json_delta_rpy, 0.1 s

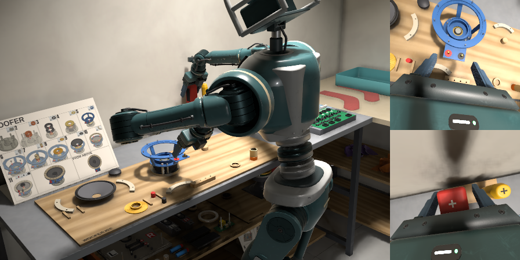R 663 -509 170, 47 -17 -86, -33 -94 0, 77. L 356 25 136, 60 -23 -76, -34 -94 1, 82. Base. Camera -466 1262 776, 50 -79 -36, -86 -51 -6

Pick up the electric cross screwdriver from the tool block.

{"right": {"position": {"x": 0.2, "y": 0.3, "z": 0.5}, "grip": 0.34}}
